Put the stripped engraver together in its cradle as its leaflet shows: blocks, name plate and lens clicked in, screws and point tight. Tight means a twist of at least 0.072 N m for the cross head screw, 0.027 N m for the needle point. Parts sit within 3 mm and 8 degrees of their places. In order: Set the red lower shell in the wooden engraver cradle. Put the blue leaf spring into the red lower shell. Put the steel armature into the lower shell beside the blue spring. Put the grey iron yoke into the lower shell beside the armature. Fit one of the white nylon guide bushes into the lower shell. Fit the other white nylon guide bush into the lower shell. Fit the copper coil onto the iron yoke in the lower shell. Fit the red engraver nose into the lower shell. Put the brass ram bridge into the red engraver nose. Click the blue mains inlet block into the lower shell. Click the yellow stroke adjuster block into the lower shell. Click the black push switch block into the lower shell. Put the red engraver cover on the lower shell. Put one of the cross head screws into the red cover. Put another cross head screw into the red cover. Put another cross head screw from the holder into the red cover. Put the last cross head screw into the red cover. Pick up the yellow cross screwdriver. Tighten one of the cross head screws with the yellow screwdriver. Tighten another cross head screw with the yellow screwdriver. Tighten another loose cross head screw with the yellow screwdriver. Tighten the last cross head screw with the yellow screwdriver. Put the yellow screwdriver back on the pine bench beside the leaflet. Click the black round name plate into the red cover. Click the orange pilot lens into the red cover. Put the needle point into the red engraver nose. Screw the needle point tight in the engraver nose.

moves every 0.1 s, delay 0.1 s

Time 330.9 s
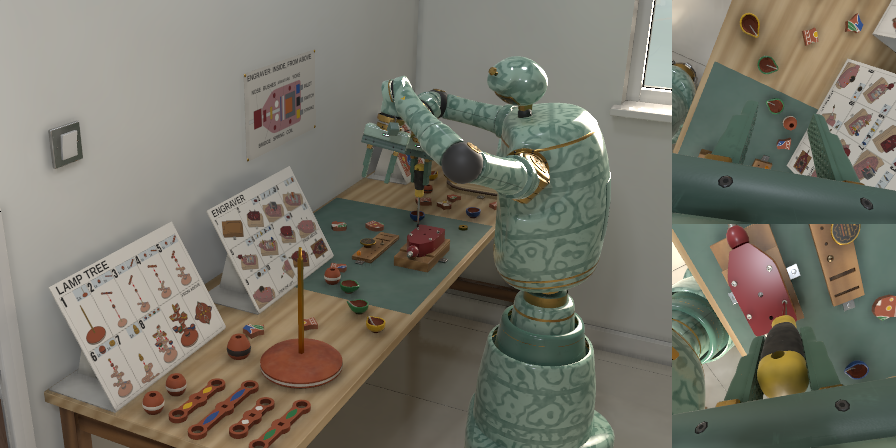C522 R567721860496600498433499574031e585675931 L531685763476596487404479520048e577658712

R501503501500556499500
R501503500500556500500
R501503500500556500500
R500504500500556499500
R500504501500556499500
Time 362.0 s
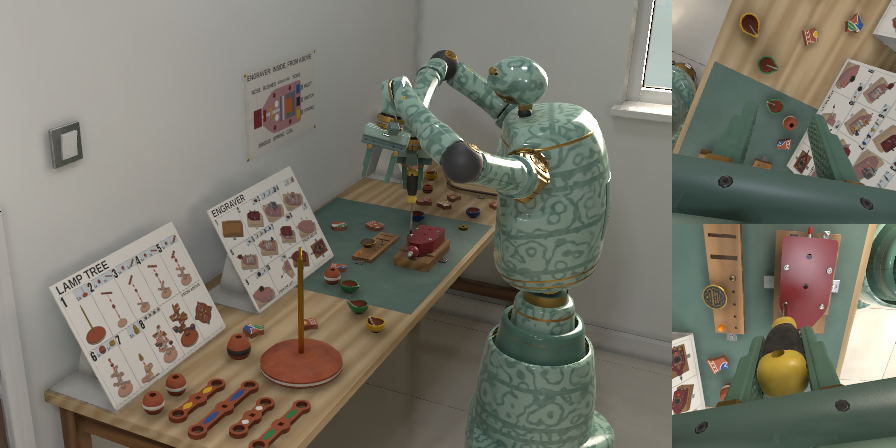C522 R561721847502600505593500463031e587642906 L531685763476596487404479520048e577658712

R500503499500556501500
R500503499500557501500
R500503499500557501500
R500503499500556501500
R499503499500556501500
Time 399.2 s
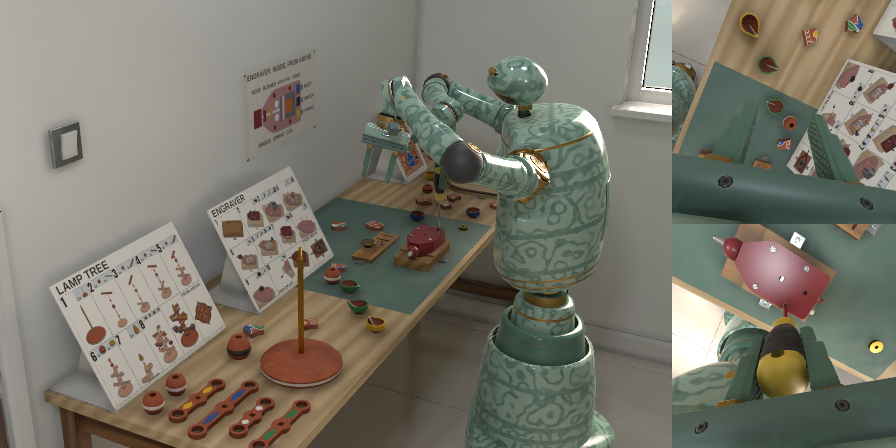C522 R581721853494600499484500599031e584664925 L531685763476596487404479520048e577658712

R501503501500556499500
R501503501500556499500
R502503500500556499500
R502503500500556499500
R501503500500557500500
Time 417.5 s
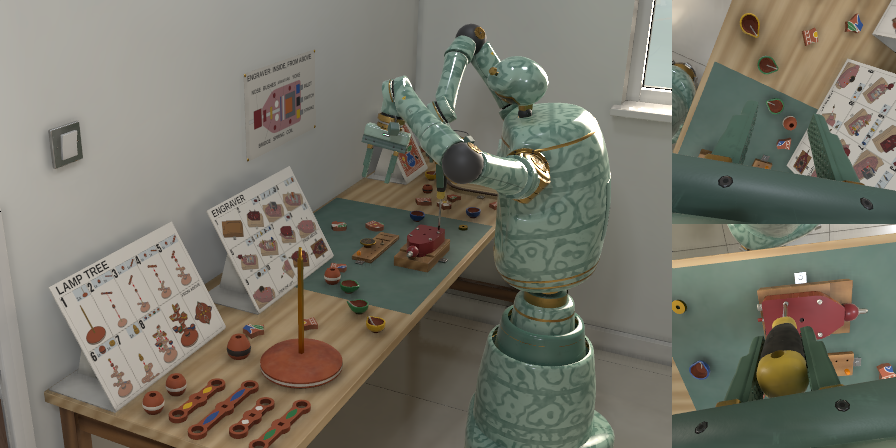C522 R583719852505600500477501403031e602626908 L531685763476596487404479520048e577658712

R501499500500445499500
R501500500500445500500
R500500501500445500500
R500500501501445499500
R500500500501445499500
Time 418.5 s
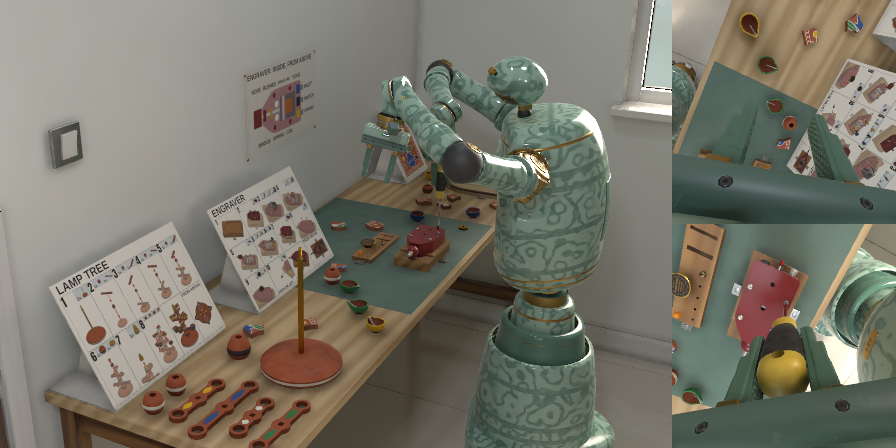C522 R581719853497600506596501528031e585655920 L531685763476596487404479520048e577658712

R500500499500445500500
R500500499500445499500
R500500499500444499500
R501500499500445500500
R501500499500445500500e495532501
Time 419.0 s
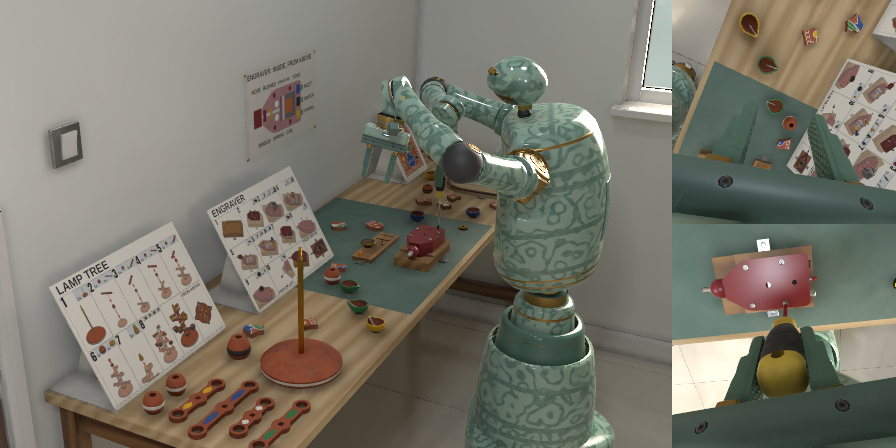C522 R581719852493600501513499599031e580673923 L531685763476596487404479520048e577658712

R501499499500445500500
R501500499500444499500
R501500500500445500500
R501500500500445500500e499519498
R501500500501444500500e499510499
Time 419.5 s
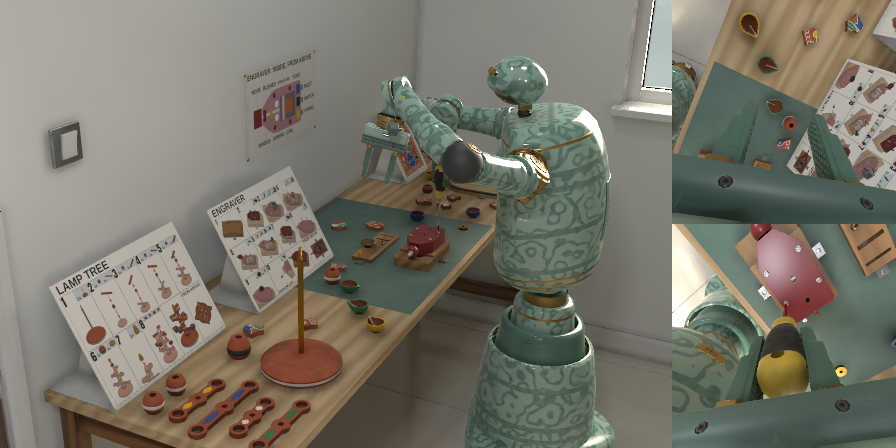C522 R581719852496600496421499561031e579687923 L531685763476596487404479520048e577658712

R501500500501444500500e500500501
R501499500500445500500e501500502
R501499500500445499500
R502499501500445499500
R501500501500445500500
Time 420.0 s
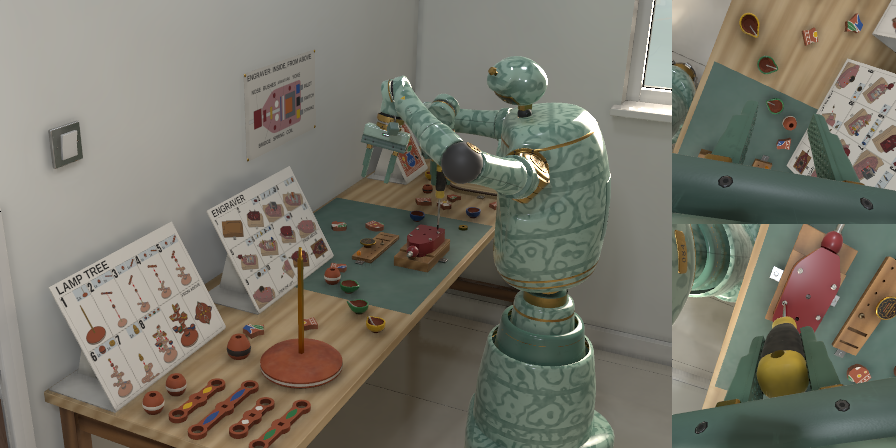C522 R581719852502600496407500462031e578691921 L531685763476596487404479520048e577658712

R501500500500448500500
R501500500501467500500
R501499500
R501499500500499500500
hold
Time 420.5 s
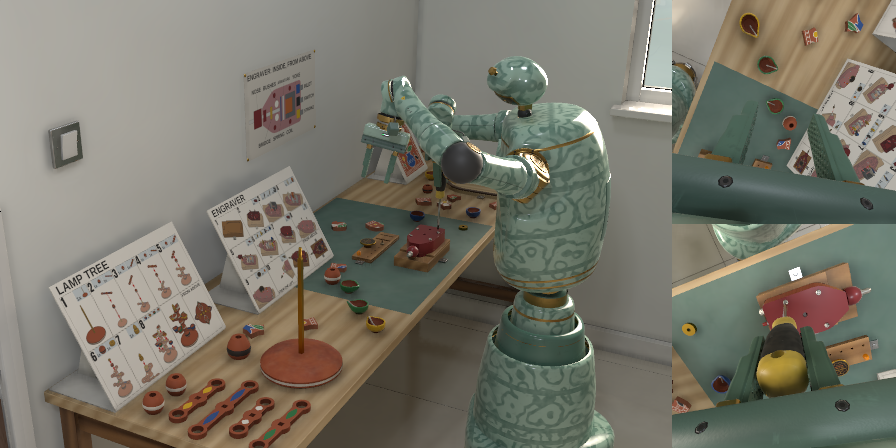C522 R582719852504600498446501416031e577695919 L531685763476596487404479520048e577658712

hold
R501501500
R501504499
R501506499
R501507500500501500500
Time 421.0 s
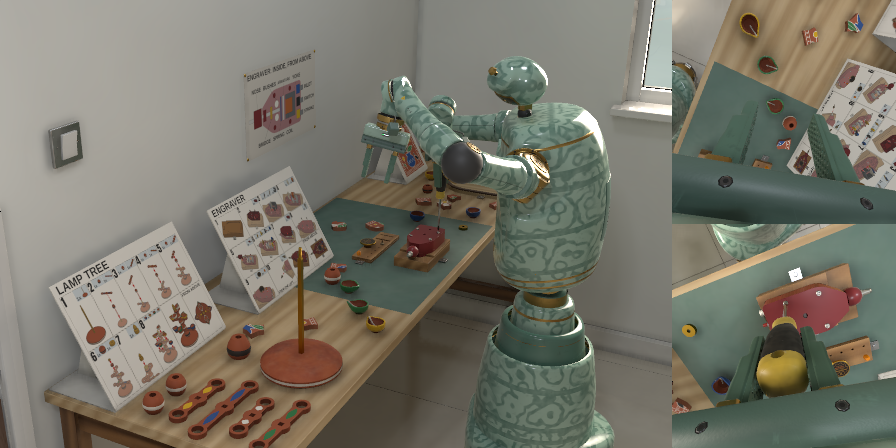C522 R582721852504600498445501416031e578697918 L531685763476596487404479520048e577658712

R501506500500505500500
R501504500500512500500
R500503500500529500500
R500502500500546499500
R499502500500554499500
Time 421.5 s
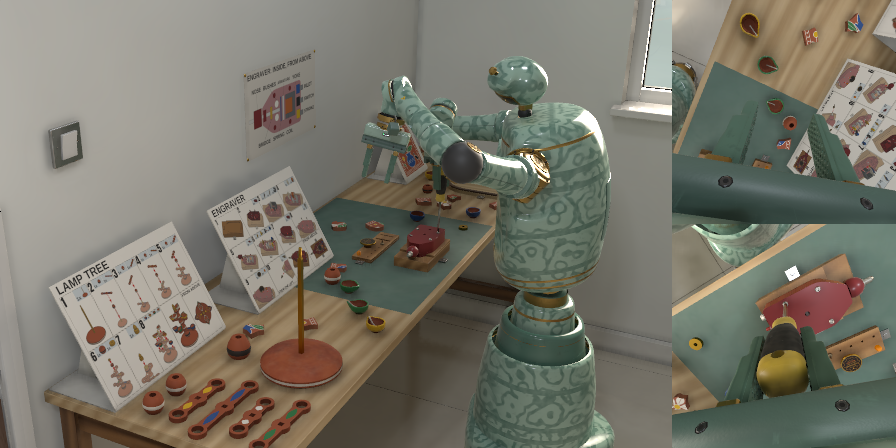C522 R582722852503600497428500431031e578695920 L531685763476596487404479520048e577658712

R500503500501556499500
R500503501502556500500
R500503501502556499500
R500503501501557499500
R500503501501556499500
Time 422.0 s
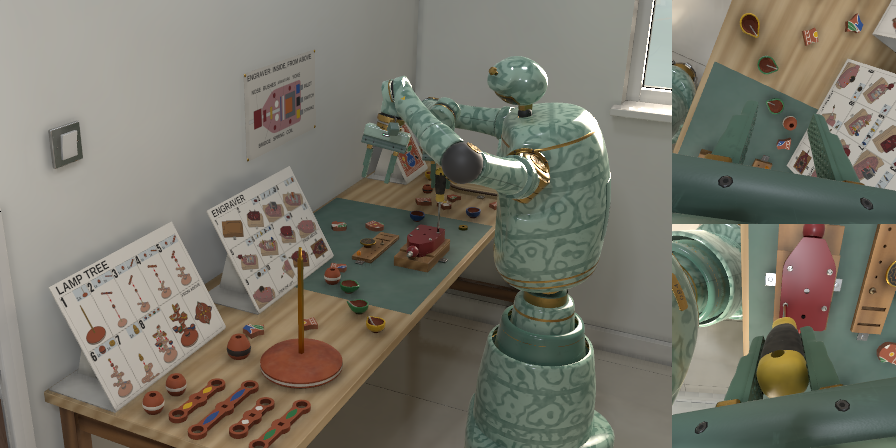C522 R581722852498600495407500536031e581680925 L531685763476596487404479520048e577658712

R501503501501556499500
R501503501501556498500
R501504501501556498500
R502504501501556498500
R502503501500557499500
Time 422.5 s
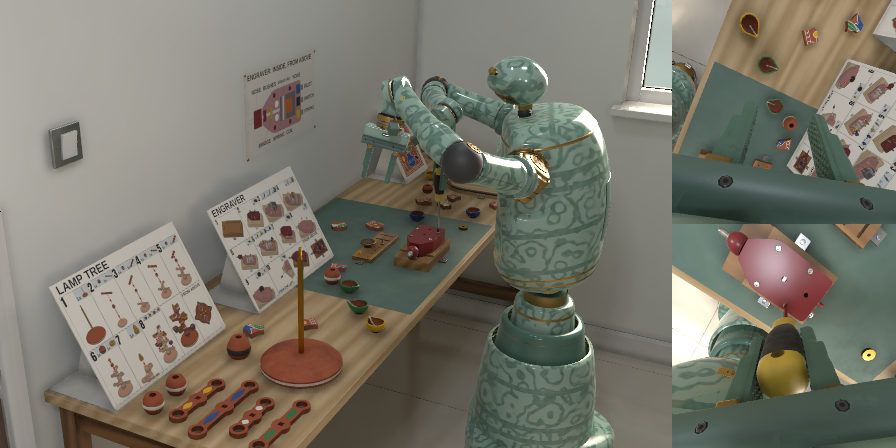C522 R580722852494600499474500596031e583666925 L531685763476596487404479520048e577658712

R503503500500556499500
R502504500500556498500
R502504500499557498500
R502503500499556499500
R502503500499556499500
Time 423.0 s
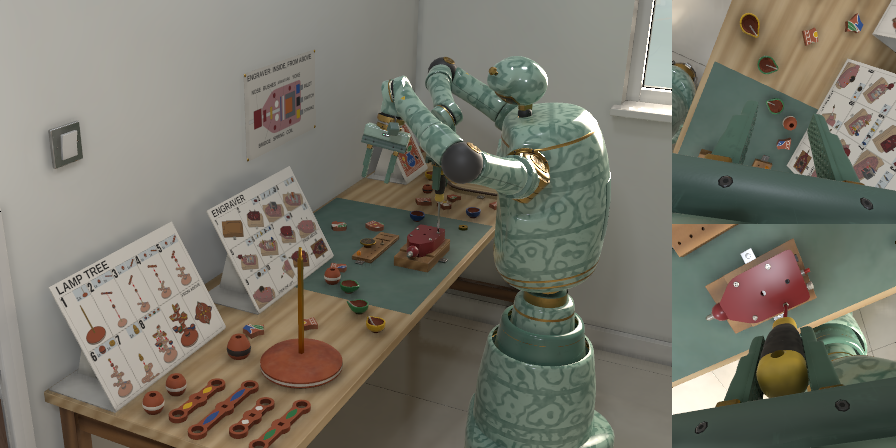C522 R581722853496600505577500563031e588648919 L531685763476596487404479520048e577658712

R502503499500557500500
R502503499500557500500
R502503499499556500500
R501503499499556500500
R501503499499556500500
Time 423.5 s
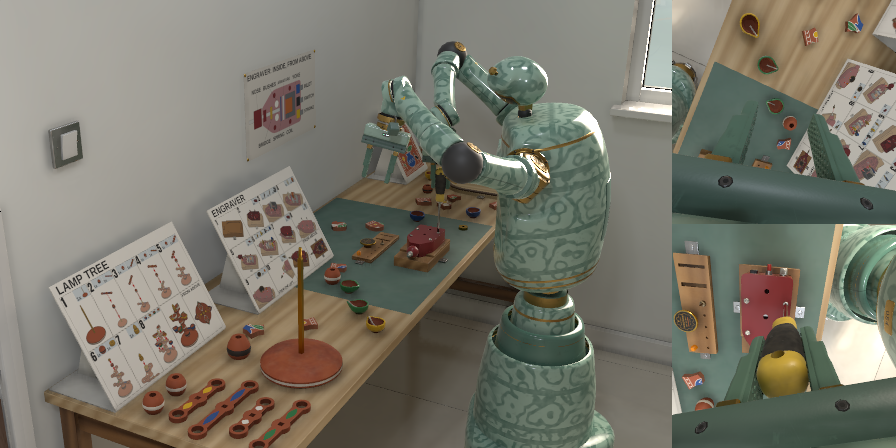C522 R582722853501600506597501475031e593637914 L531685763476596487404479520048e577658712

R501503499500556501500
R501503499500557501500
R501503499500557501500
R501503499500556501500
R500503499500556501500
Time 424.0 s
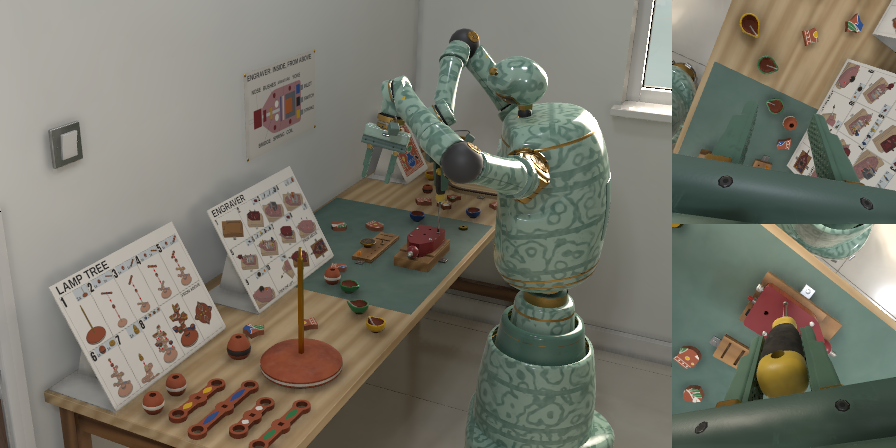C522 R582722852505600502527501404031e601626906 L531685763476596487404479520048e577658712

R500503499500556500500
R500503499500552501500
R500503499500533501500
R500503500500513500500
R500503500500503500500
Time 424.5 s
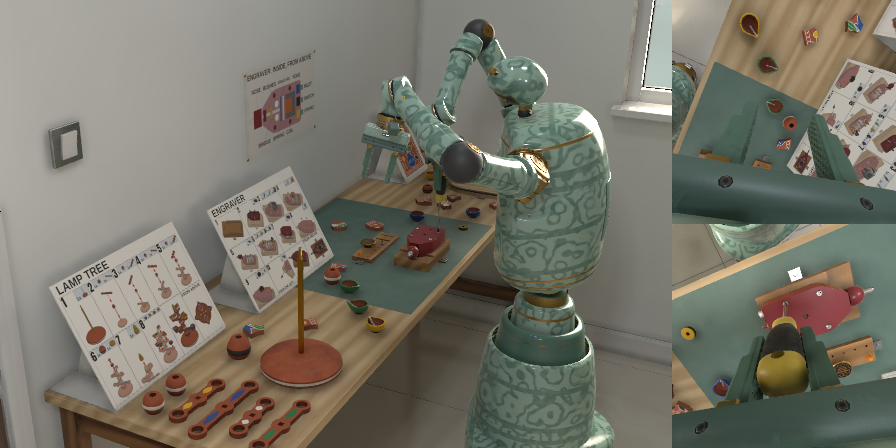C522 R582722852504600498440501420031e609618897 L531685763476596487404479520048e577658712

hold
R501502500
R501497500500496500500
R501491500500490500500e496505515
R502491500500473499500e480520533
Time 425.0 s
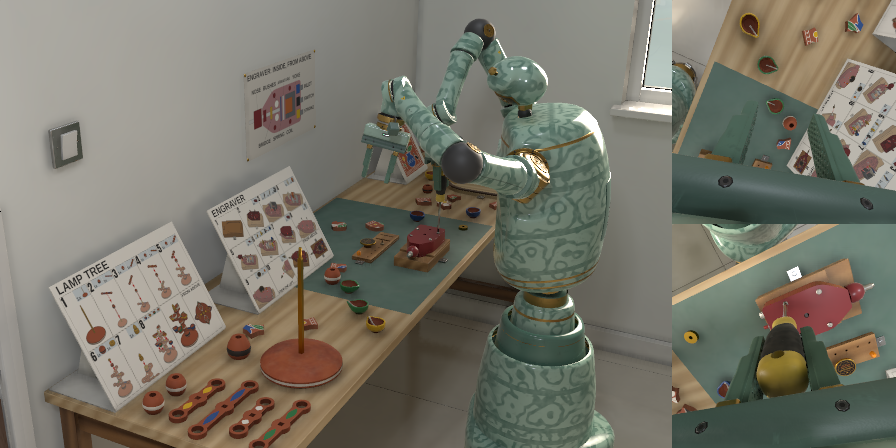C522 R582722852504600498441501419031e610618897 L531685763476596487404479520048e577658712

R502497500500456499500e464538543
R499500501500449500500e462546538
R498500501500449500500
R499499501500449499500
R501499500500448499500
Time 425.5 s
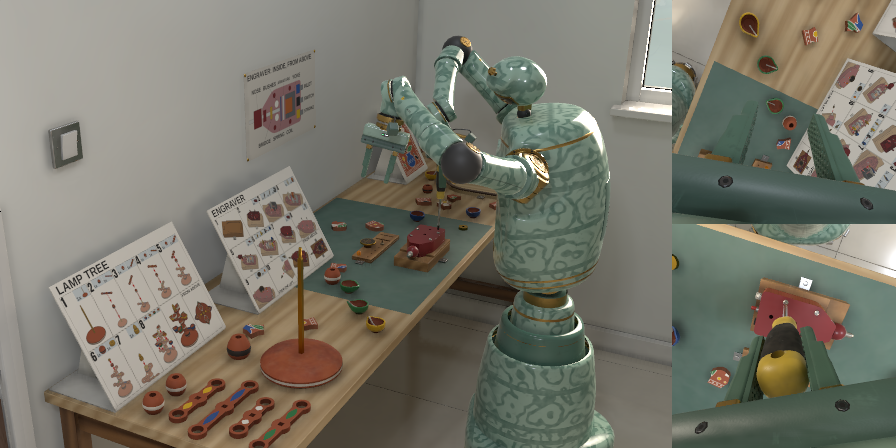C522 R582720852505600502514501401031e595635914 L530686763476596487404479520048e577658712

R501500501500448500500
R500500501500448500500
R500500501501448499500
R500500500501448499500
R499500500500448500500e492517504
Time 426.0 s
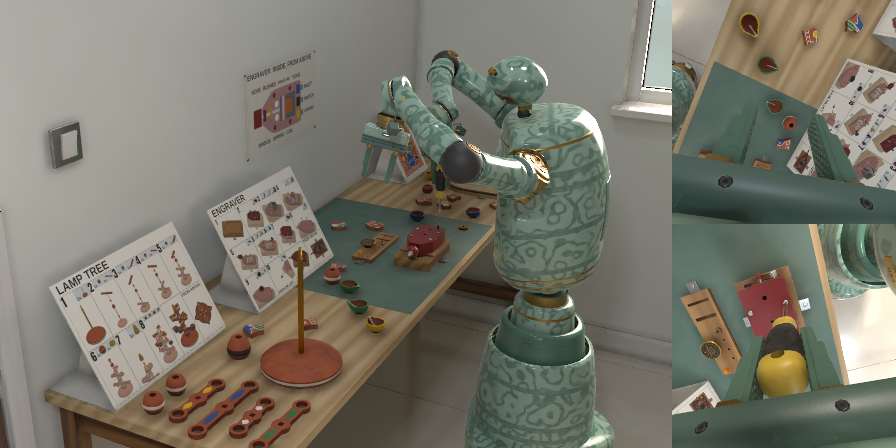C522 R582719853501600507594501466031e587649919 L531685763476596487404479520048e577658712

R499500500500448500500
R500499501500448500500
R500499500500448499500
R500500500501448499500e491527504
R500500499501452500500
